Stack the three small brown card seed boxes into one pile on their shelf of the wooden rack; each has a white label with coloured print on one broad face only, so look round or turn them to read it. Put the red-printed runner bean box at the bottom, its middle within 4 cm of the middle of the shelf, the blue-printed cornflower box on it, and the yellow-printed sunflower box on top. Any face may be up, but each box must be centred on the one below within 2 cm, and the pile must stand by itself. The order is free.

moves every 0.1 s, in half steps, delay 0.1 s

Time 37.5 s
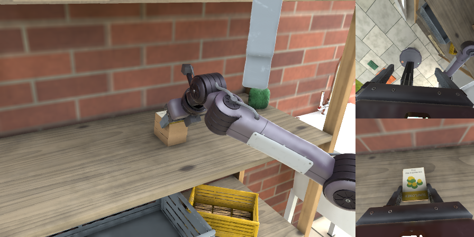C525 R500598452465571561587500550060e590591378 L521521329500600500526500597110e560451251

hold
hold
hold
R501496497
hold
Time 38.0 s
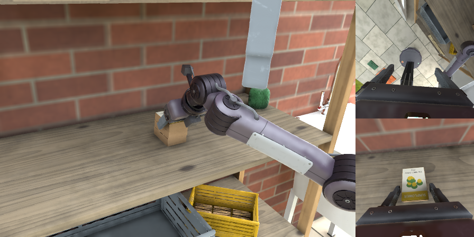C525 R500598452465571561587500550077e590591378 L521522329500600500526500597110e560451251

hold
R503490494500500500533
R506476490
R509462484
R516452475
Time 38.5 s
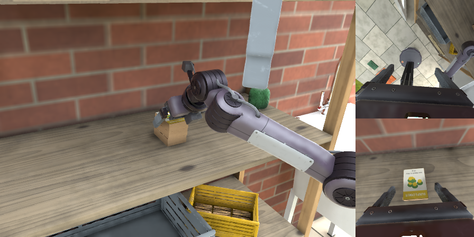C525 R500595451465571561587500550110e591591379 L521521329500600500526500597110e560451250

R525448459
R536450437
R541458425
R542470427
R534480441
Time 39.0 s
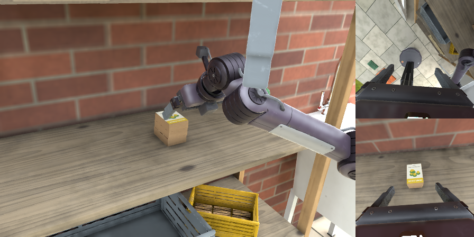C525 R508583436465571562587500550110e602584392 L521521329500600500526500597110e560451250

R522488461
R511494478
hold
hold
R503498496
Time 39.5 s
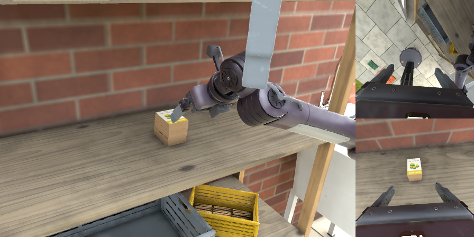C525 R512581429465571561587500550110e609578399 L521522329500600500526500597110e560451251

hold
hold
hold
hold
hold
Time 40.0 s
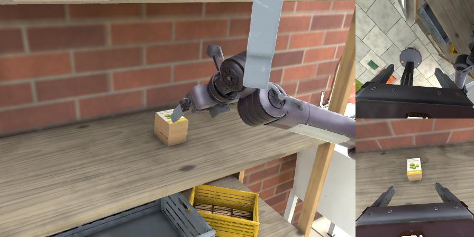C525 R513581429465571561587500550110e609578399 L521521329500600500526500597110e560451250

hold
hold
hold
hold
hold
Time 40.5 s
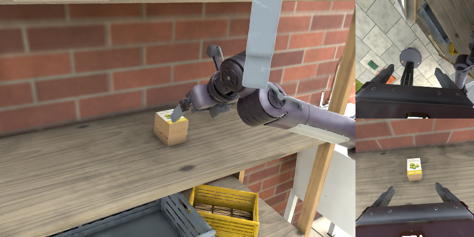C525 R513581429465571561587500550110e609578399 L521522329500600500526500597110e560451251

hold
hold
hold
hold
hold
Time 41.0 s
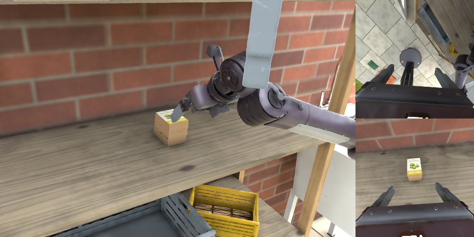C525 R513581429465571561587500550110e609578399 L521522329500600500526500597110e560451251

done
